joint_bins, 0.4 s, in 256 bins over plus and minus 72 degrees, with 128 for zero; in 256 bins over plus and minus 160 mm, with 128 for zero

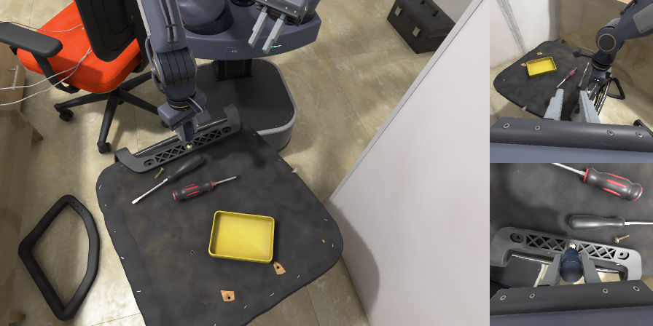R joints 2 37 -10 105 -24 37 -22, 450 -272 625, 0 0 -100, 52 -86 0, 30. L joints -23 19 19 129 49 -13 113, 399 -77 837, 56 -59 -57, -73 -69 0, 26. Torso joints 297. Camera 943 -277 1275, -48 17 -86, 25 97 6

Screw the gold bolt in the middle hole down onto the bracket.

144 127 149 128 110 133 57 0 128 128 128 128 128 128 128 61 128
